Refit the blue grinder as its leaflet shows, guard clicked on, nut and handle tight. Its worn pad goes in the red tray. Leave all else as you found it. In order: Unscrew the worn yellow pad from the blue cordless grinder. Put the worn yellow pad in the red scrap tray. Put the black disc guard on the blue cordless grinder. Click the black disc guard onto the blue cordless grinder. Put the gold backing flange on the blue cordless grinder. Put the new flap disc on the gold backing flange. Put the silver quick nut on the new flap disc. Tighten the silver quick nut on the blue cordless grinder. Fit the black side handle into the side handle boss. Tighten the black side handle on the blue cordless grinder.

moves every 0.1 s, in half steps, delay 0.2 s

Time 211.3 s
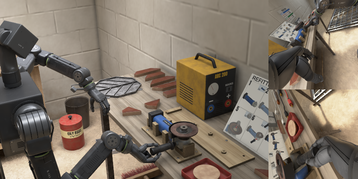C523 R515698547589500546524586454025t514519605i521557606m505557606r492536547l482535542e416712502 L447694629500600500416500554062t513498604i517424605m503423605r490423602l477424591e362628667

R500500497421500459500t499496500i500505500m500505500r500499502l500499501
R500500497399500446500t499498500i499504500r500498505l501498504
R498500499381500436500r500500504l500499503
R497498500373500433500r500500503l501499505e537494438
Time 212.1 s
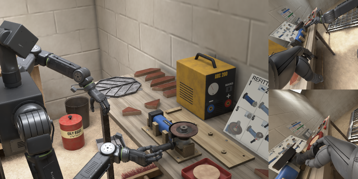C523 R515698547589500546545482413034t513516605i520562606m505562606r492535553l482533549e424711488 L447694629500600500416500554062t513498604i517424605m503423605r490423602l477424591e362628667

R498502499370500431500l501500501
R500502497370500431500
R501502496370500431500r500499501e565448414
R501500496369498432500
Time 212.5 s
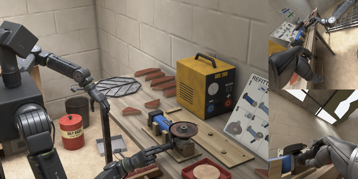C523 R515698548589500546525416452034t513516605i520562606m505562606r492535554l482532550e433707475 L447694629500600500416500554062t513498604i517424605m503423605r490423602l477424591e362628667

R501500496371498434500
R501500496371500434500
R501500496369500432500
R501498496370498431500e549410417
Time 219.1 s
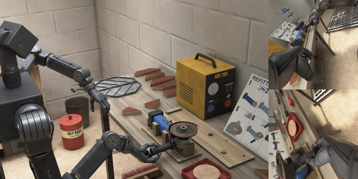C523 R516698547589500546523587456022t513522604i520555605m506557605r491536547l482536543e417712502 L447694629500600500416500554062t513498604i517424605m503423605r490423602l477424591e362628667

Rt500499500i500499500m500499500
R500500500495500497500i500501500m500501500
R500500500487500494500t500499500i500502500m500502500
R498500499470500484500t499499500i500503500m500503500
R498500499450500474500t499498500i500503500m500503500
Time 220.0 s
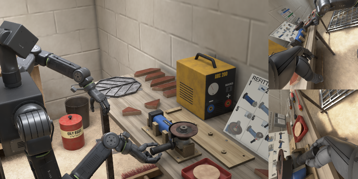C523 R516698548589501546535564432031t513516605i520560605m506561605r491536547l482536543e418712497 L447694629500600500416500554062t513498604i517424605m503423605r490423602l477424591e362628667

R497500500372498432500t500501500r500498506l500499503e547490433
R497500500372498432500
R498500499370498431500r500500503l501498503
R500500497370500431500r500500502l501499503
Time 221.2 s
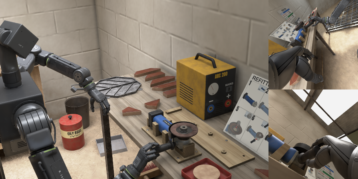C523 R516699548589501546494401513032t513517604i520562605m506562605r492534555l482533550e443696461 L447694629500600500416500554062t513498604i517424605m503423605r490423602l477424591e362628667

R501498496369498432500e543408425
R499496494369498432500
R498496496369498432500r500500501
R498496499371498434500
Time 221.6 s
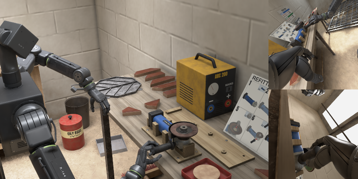C523 R516699547589500546463443573032t513517604i520562605m506563605r492534555l482533550e449683449 L447694628500600500416500554062t513498604i517424605m503423605r490423602l477424591e362628667

R497498500371498434500
R498498499371498434500
R498498499369500432500
R501496496372502435500e534502529
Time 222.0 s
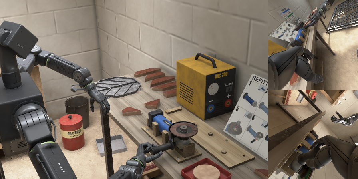C523 R516699548589500546454510588032t513517604i520562605m506562605r492534555l482533550e451677445 L447694628500600500416500554062t513498604i517424605m503423605r490423602l477424591e362628667

R501496496385502441500r500500501
R501494496402502451500
R500496497435502467500
hold
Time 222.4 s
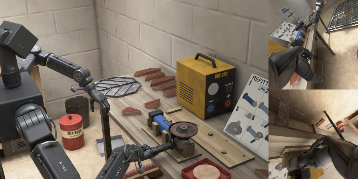C523 R516699548588500547474583549033t513516604i520562605m506562605r492534556l482533550e456677449 L447694629500600500416500554062t513498604i517424605m503423605r490423602l477424591e362628667

hold
R498500499496500499500
hold
hold
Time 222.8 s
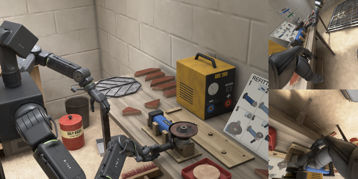C523 R516698547589500546484594531033t513517604i520562605m506562605r492534556l482533550e458678452 L447694629500600500416500554062t513498604i517424605m503423605r490423602l477424591e362628667

hold
Rt500505500i500495500m500494500
Rt500511500i500489500m500489500
Rt500511500i500489500m500489500
Rt500503499i499501500m500501499r500500499
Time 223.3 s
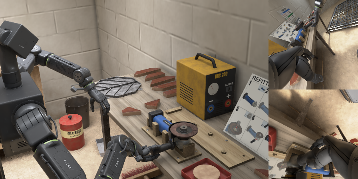C523 R516698547589500546484594530028t513518604i520559605m506559605r492534556l482533550e458678452 L447694629500600500416500554062t513498604i517424605m503423605r490423602l477424591e362628667

Rt501510497i498501499m499498497r500500498l501500499
R500498500t501515495i498498498m499496496r500500497l501500498
Rt501511497i499497498m500496498
R497500500503500500500t501511497i500496499m500495498r500500498l501500498
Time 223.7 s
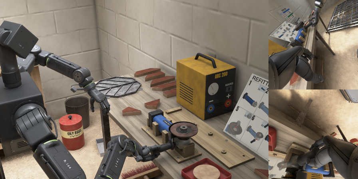C523 R516698547589500546484594530024t513520604i519556605m505557605r492534555l482533549e458678452 L447694629500600500416500554062t513498604i517424605m503423605r490423602l477424591e362628667

R497500500508500503500t501513497r500500498l501500498
R498500499516500509500t501515496i500495499m500494498r500500498
R498500499530500516500r500500498l500500498
R498500499546500525500t501517495i499493498m500491497r500500498l500500498e477498477
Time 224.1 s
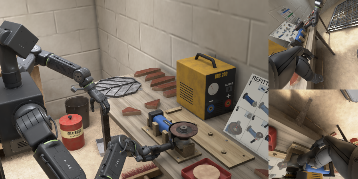C523 R516698547589500546483593532023t513521604i520556605m505557604r492534552l483533547e458677451 L447694629500600500416500554062t513498604i517424605m503423605r490423602l477424591e362628667

R498500499570500537500r500500498
R497500500593500548500m499491498r500500498l500501499
R497500498613500558500m499492498r500501498l500501499
R497500498624500563500
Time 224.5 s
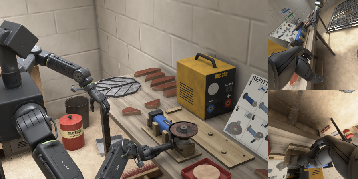C523 R516698547589501546470578556022t512521604i520555605m506556604r492533550l483533544e454677447 L447694629500600500416500554062t513498604i517424605m503423605r490423602l477424591e362627667

R500498497629500566500
R500498497629502566500t504519495i499495499r500501499l500501499
R501500496629502566500
R500500497629502566500
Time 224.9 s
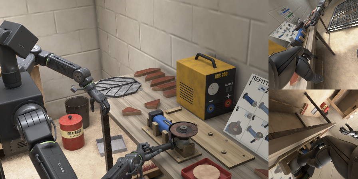C523 R516699548588501547453514587022t511521604i520554604m505556605r492534548l482534544e451677445 L447694628500600500416500554062t513498604i517424605m503423605r490423602l477424591e362627667

R500500497630502565500
R500500497632500566500t503516496i499492498m499490497r499501499e474582568
R500500497632502566500
R500502497631502568500
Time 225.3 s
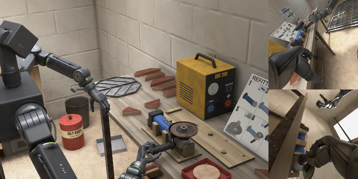C523 R516698548588501547464438570022t512523604i520556605m505558605r492535547l482535543e448687452 L447694629500600500416500554062t513498604i517424605m503423605r490423602l477424591e362627667

R498502499629502566500e456578587
R498502499629502566500
R500502497629502566500
R500502497631502568500
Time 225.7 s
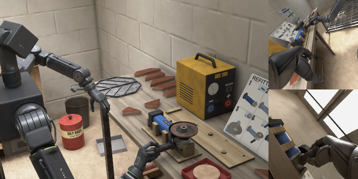C523 R516698548588501547491402518022t513523604i520557605m505558606r491536547l482535543e444696462 L447694629500600500416500554062t513498604i517424605m503423605r490423602l477424591e362628667

R500502497631502568500e442550586
R500502497630502569500
R501500498628502568500
R500500500628502568500e444528576
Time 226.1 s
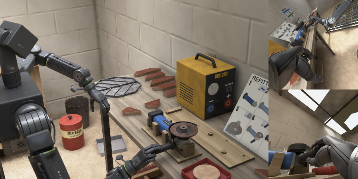C523 R516698548588500547530424443022t513522604i520556605m505557605r491536547l482535543e433707478 L447694629500600500416500554062t513498604i517424605m503423605r490423602l477424591e362628667

R500500500629502566500
R500500500629500566500
R500500500629500566500t500516495
R500500500628500568500e465508561
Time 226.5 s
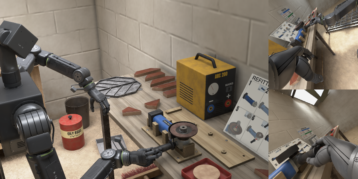C523 R516698548589500546546494411022t513522605i520556605m505557605r491536547l482535543e424711490 L447694629500600500416500554062t513498604i517424605m503423605r490423602l477424591e362628667

R500498500620500562500
R500498500607500556500
R499498502581500542500
R499498502549498525500
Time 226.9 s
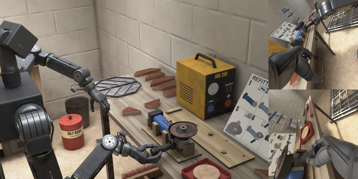C523 R516698547589500546535566433022t513522604i520556605m505557605r491536547l482535543e419712499 L447694629500600500416500554062t513498604i517424605m503423605r490423602l477424591e362628667

hold
hold
R497500500502500501500
Rt499516495m500491496
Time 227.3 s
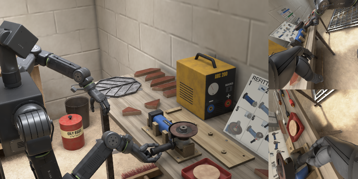C523 R516698548589499546524586456022t513522604i520556605m505557605r491536547l482535543e418712501 L447694629500600500416500554062t513498604i517424605m503423605r490423602l477424591e362628667

R498498499500500500500
hold
hold
R498500499
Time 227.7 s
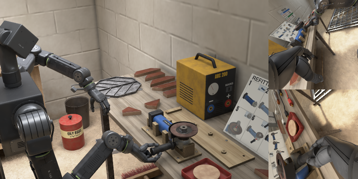C523 R516698548589499546523587456022t513522604i520556605m505557605r491536547l482535543e418712501 L447694629500600500416500554062t513498604i517424605m503423605r490423602l477424591e362628667

Rt499514496i499494498m500493497
R497502500t500506499i500497499m500497499
Rt500499500i500501500m500501500
Rt500499500i500501500
R499502502t500499500i500502500m500502500
Rt499498500i500502500m500502500
Rt499497500i500504500m500504500
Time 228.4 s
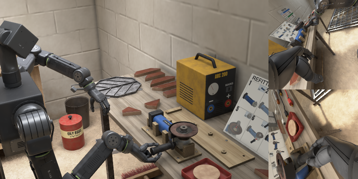C523 R516698548589499546523587456026t513519605i520557605m505558605r491536547l482535543e418712501 L447694629500600500416500554062t513498604i517424605m503423605r490423602l477424591e362628667

R500500497t499497500m500502500
Rt500498500r500500501l500500501
Rm500501500r500499503l500499502
Rr500498506l501498505
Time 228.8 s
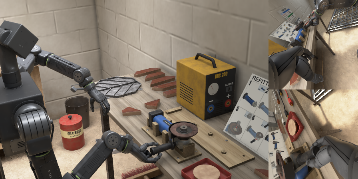C523 R516698548589500546524587456032t512516605i521561605m505561605r491536547l482535543e418712501 L447694629500600500416500554062t513498604i517424605m503423605r490423602l477424591e362628667

R500500497496500499500
R500500497489500495500l500500503
R498498499473500486500i499500500r500500502l500500501
R498498499456500476500l500500501
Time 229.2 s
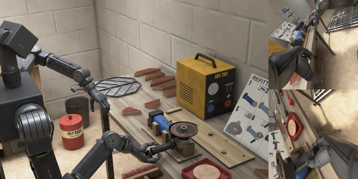C523 R516698548589500546524586455033t512516605i521562605m505562605r491534553l482533547e418712501 L447694629500600500416500554062t513498604i517424605m503423605r490423602l477424591e362628667

R500500497429500462500r500500502l500500501
R500500497402500448500l500500501
R498500499383500440500t500501500l500500501
R497500500375500434500e537492440
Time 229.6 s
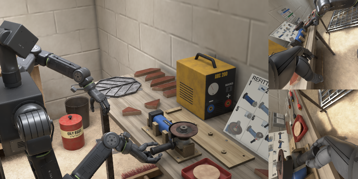C523 R516698548589500546535567434033t513516605i520562605m505562605r491534555l482533549e419712497 L447694629500600500416500554062t513498604i517424605m503423605r490423602l477424591e362628667

R497500500372500432500
R498500499370498431500
R498500499370498431500
R498500499370498431500e561472423
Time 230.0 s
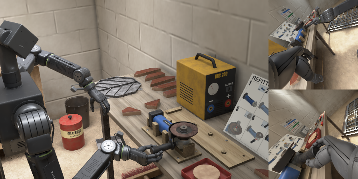C523 R516698548589500546546495411033t513517605i520562605m505562605r491534555l482533550e425711488 L447694629500600500416500554062t513498604i517424605m503423605r490423602l477424591e362628667

R498500499370500431500
R500500497372500432500
R501502496372500432500e563450417
R501500496371498434500
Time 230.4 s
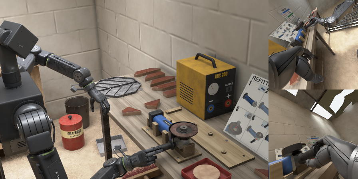C523 R516698548589500546533431436033t513517605i520562605m505562605r491534555l482533550e432708479 L447694629500600500416500554062t513498604i517424605m503423605r490423602l477424591e362628667

R501500496369498432500
R499500494369498432500
R499498494370498431500e551418414
R501498496370500431500
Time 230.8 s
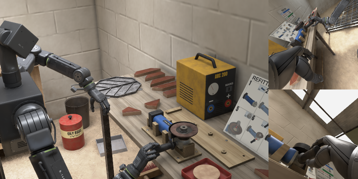C523 R516699548589501546496401510033t513517605i520562605m505562605r491534555l482533550e443697462 L447694629500600500416500554062t513498604i517424605m503423605r490423602l477424591e362628667

R501496496370500431500
R500496497369498432500
R500496497371498434500
R498496499371498434500
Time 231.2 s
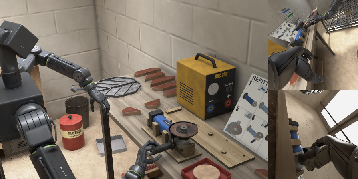C523 R516699548589500546467432565033t513517605i520562605m505563605r491534555l482533550e448687453 L447694629500600500416500554062t513498604i517424605m503423605r490423602l477424591e362628667

R498498499371498434500
R497498500369498432500r501500501e505490496
R500498497369500432500
R500498497371500434500r500501502
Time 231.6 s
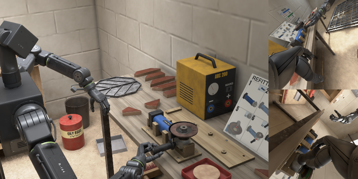C523 R516699548589500546454516587033t513517605i520562605m505563605r491534555l482533550e451677445 L447694628500600500416500554062t513498604i517424605m503423605r490423602l477424591e362628667

R501496496382502439500
R501496496398502448500
R500494497428502464500
R500496497
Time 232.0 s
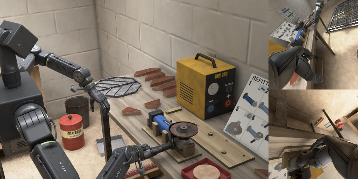C523 R516699548588499547473581552033t513516605i520562605m505563605r492534556l482533550e456678450 L447694629500600500416500554062t513498604i517424605m503423605r490423602l477424591e362627667

hold
Rr500499499
hold
hold
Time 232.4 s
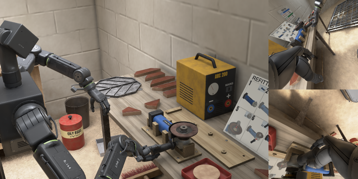C523 R516698548588500547484594530033t513517605i520562605m505563605r492534556l482533550e458678452 L447694629500600500416500554062t513498604i517424605m503423605r490423602l477424591e362627667

Rt500505500i500496500m500496500
R497500500t500511500i500490500m500490500
Rt500511500i500489500m500488500
R497500500504500501500t500504499i500501500m500501500
R498500499513500506500t501510497i499500499m500500498r500500498l501500499
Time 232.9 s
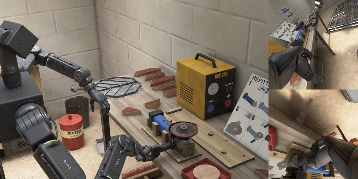C523 R516698548589500547484594530024t513520605i520556606m505557606r492534556l482533550e458678452 L447694629500600500416500554062t513498604i517424605m503423605r490423602l477424591e362627667

R500500500522500511500t502516495i499497498m500497497l501500498
R498500499539500520500t502517495i499495498m500495497r500500497
R498500499557500530500t502516495i499493498l501500498
R497502500582500543500r500500498l501500498e466500469
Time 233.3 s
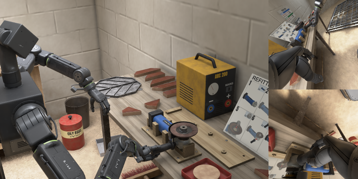C523 R516698548589500546481591537023t513522605i520557605m505557605r492533554l482533548e457678451 L447694629500600500416500554062t513498604i517424605m503423605r490423602l477424591e362627667

R497500500604500554500r500500498l500500498
R496500499620500562500i499494498r500500498l500500498
R498498499628500565500m500496499r500500498l500500498
R500498497629502566500
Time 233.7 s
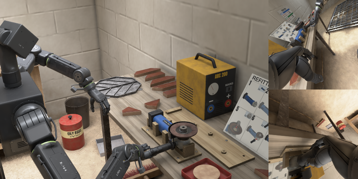C523 R516699548589500546462559571023t512521604i520556605m505557604r492533551l482533546e452678446 L447694628500600500416500554062t513498604i517424605m503423605r490423602l477424591e362628667

R501500496629502566500r500501498l500501499
R500500497629502566500
R500502497629500566500e491558547
R500500497630500565500
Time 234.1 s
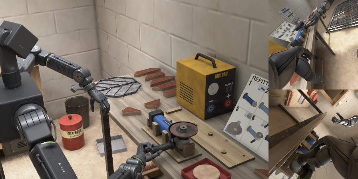C523 R516698548589501546455484588023t511522604i519557605m505558604r492534549l482534544e451679447 L447694629500600500416500554062t513498604i517424605m503423605r490423602l477424591e362628667

R498500499630500565500t505515496m500493498r500501499l500501499
R498500499630502565500
R498502499631502568500e457582585
R498502499631502568500
